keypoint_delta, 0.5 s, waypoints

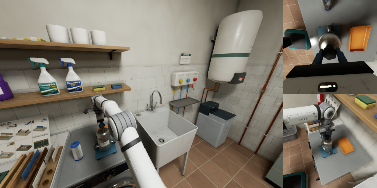R -308 482 611, 0 100 0, -41 0 91, 43. Camera 721, 0 33 94, 100 0 0

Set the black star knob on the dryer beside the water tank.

R500499500526501548473501453
